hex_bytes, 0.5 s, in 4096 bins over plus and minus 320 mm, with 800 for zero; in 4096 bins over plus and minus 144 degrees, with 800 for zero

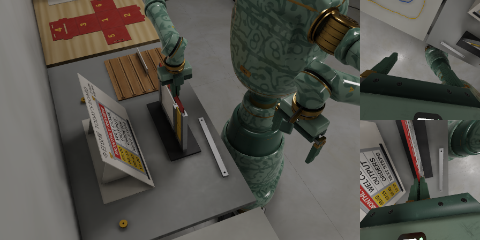R -19 908 885, 0 100 0, 93 0 36, 3. L 283 716 524, 0 100 -1, -55 0 84, 110. Base. Camera 1155, 0 77 64, 100 0 0

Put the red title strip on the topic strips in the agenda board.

7FD80084D800800800FFE800800800800800800000800800800
